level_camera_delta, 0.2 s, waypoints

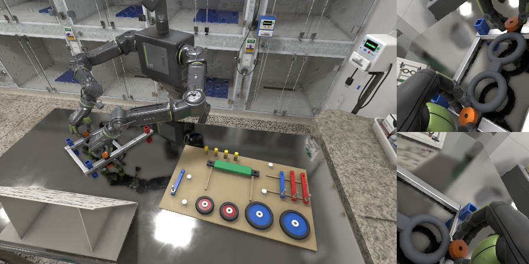R -545 684 706, -3 100 -4, -73 -5 -68, 17, tips 8 29 123, 25 60 125, 7 62 125, -9 40 59, -21 39 54. L -406 682 578, -4 100 -1, 98 4 19, 19, tips 15 -29 124, 24 -62 125, 6 -63 124, -10 -42 56, -22 -42 51. Base. Camera 725, 1 69 73, 100 -1 0

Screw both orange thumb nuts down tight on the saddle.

R500501501501518499485t514529489i496486494m499483492r500501499l500501499 L500502499500500500485t501480493i498509497m500509496r500499499l501501500 B500500500
